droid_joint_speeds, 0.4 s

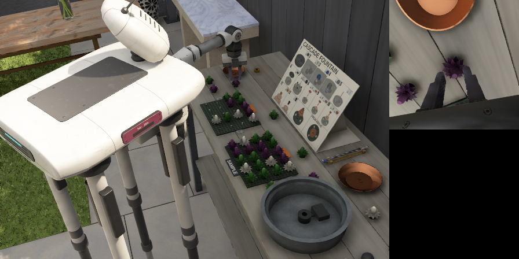R joints -51 94 89 61 87 92 125, 853 230 871, 0 0 -100, 71 -70 0, 30. Torso joints 573. Base. Camera -524 -981 1959, 53 60 -60, 69 -72 -10

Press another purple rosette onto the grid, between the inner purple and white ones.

[0.00, -0.02, 0.01, 0.00, 0.01, -0.02, 0.00, 0.73, 0.000, 0.000, 0.000, 0.000]
